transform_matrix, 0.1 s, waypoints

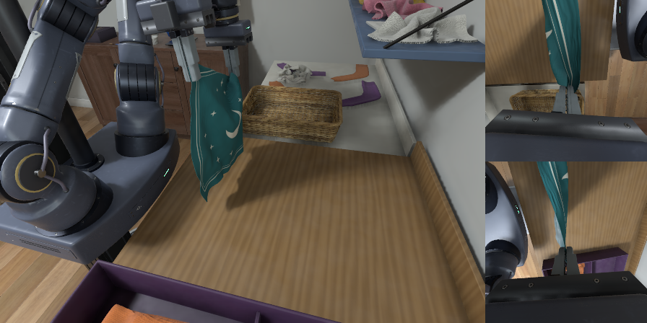R 347 -5 351, 14 -7 -99, 99 0 15, 2. L 346 235 267, 10 0 -99, -98 17 -10, 2. Base. Camera 566 -424 515, -24 74 -62, 96 27 -4
right matrix: 0.011 0.989 0.145 0.347 0.998 -0.002 -0.068 -0.005 -0.068 0.145 -0.987 0.351; gripper: 0.002
left matrix: -0.166 -0.981 0.102 0.346 -0.986 0.167 0.001 0.235 -0.018 -0.100 -0.995 0.267; gripper: 0.002
base: 0.000 0.000 0.000

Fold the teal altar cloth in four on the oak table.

right matrix: 0.010 0.990 0.143 0.347 0.998 -0.001 -0.061 -0.005 -0.060 0.143 -0.988 0.351; gripper: 0.000
left matrix: -0.162 -0.981 0.106 0.346 -0.986 0.164 0.007 0.235 -0.025 -0.103 -0.994 0.268
